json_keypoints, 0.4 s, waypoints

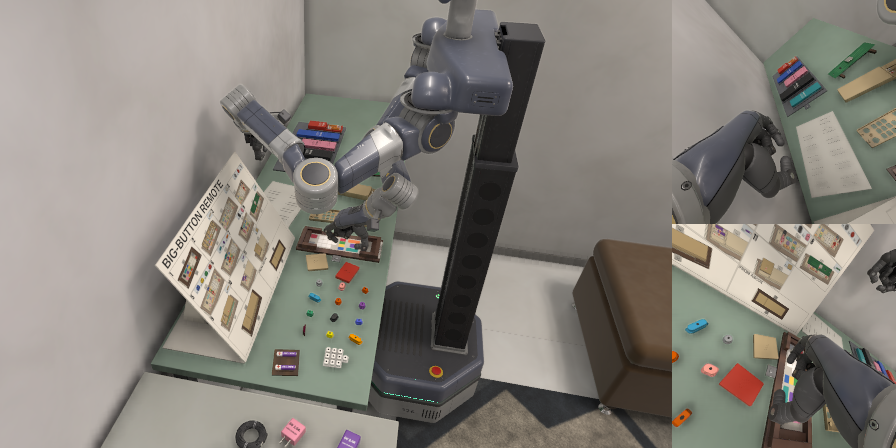R 261 264 57, 2 0 -100, 98 -19 2, 28, tips 16 17 106, 16 77 108, 6 44 74, -9 40 66, -21 39 60. L 530 106 204, 0 0 -100, -6 100 0, 8, tips 17 -31 106, 18 -63 108, 6 -43 74, -10 -41 66, -22 -39 59. Base. Camera 136 1215 915, 12 -76 -63, -98 -18 3
{"right": {"points": [257.8, 264.8, 176.6, 237.0, 268.8, 56.1, 284.1, 259.6, 57.2], "thumb": [16.3, 17.3, 106.4], "index": [15.9, 77.1, 108.0], "middle": [6.5, 43.5, 73.9], "ring": [-9.5, 40.0, 65.7], "little": [-21.3, 39.2, 59.8]}, "left": {"points": [530.4, 105.1, 324.1, 529.5, 119.3, 204.2, 531.1, 91.8, 204.1], "thumb": [17.3, -30.7, 106.0], "index": [17.7, -63.4, 107.6], "middle": [6.5, -43.1, 73.7], "ring": [-9.7, -40.7, 66.1], "little": [-21.7, -38.7, 59.3]}, "base": [0.0, 0.0, 0.000]}

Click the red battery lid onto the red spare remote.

{"right": {"points": [238.8, 294.9, 151.6, 218.3, 301.6, 31.1, 264.4, 287.0, 32.2], "thumb": [16.3, 17.2, 106.3], "index": [15.8, 77.1, 107.9], "middle": [6.5, 43.7, 73.3], "ring": [-9.5, 40.1, 65.7], "little": [-21.0, 38.4, 59.2]}, "left": {"points": [530.3, 105.3, 324.1, 529.5, 119.5, 204.2, 531.2, 91.9, 204.1], "thumb": [17.3, -30.6, 106.0], "index": [17.6, -63.4, 106.9], "middle": [6.5, -43.2, 73.0], "ring": [-10.5, -40.7, 65.5], "little": [-21.5, -38.7, 59.2]}, "base": [0.1, 0.1, 0.000]}
